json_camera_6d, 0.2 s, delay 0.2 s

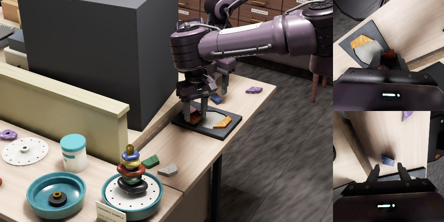R 168 -78 1854, 1 84 55, 75 36 -56, 51. L 89 13 1710, 1 84 55, -92 22 -33, 44. Base. Camera 1007, -1 -84 -55
{"right": {"position": [0.168, -0.078, 1.854], "rotation": [0.665, -0.413, 0.622, 0.746, 0.356, -0.562], "gripper": 0.051}, "left": {"position": [0.089, 0.013, 1.710], "rotation": [0.400, 0.500, -0.768, -0.916, 0.223, -0.333], "gripper": 0.044}, "base": [0.000, 0.000, 0.000]}

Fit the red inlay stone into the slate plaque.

{"right": {"position": [0.172, -0.068, 1.866], "rotation": [0.672, -0.409, 0.617, 0.740, 0.361, -0.567], "gripper": 0.051}, "left": {"position": [0.119, 0.003, 1.727], "rotation": [0.489, 0.476, -0.731, -0.872, 0.276, -0.404], "gripper": 0.041}, "base": [0.000, 0.000, 0.000]}
